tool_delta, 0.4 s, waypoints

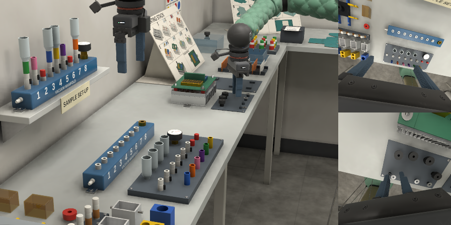R 247 619 1946, 0 100 0, -19 0 98, 27. L -91 349 1339, 0 100 0, 31 0 95, 110. Base. Camera 678, 0 34 94, 100 0 0

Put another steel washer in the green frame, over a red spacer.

R472489527500499480500 L500500500500500500500
